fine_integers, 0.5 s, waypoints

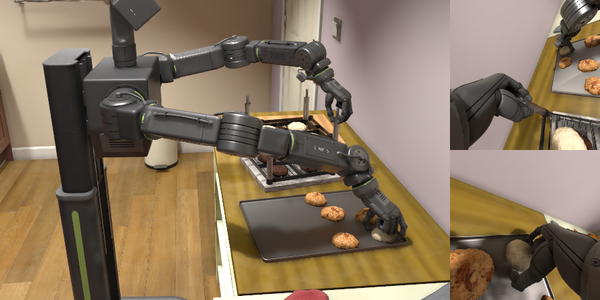R 714 -320 873, 0 0 -100, 80 -60 0, 43, tips 13 1 100, 12 77 101, 6 37 62, -8 33 56, -18 33 50. L 653 4 1057, 0 0 -100, -84 55 0, 10, tips 12 -28 104, 20 -49 105, 5 -51 105, -8 -35 47, -18 -35 43. Camera 319 -1362 1551, 0 92 -39, 100 -1 -1
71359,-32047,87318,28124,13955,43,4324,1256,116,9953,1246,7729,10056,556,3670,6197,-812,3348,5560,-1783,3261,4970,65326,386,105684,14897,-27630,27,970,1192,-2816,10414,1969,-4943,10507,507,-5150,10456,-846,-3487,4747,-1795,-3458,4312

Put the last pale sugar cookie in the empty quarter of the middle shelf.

71450,-32023,86312,28129,13956,41,3348,1257,819,9234,1255,6987,9169,557,3671,6207,-815,3352,5575,-1732,3260,4907,65375,403,106017,14892,-27612,5,1201,1194,-2710,10415,1968,-5042,10503,508,-5260,10451,-843,-3402,4746,-1729,-3382,4324
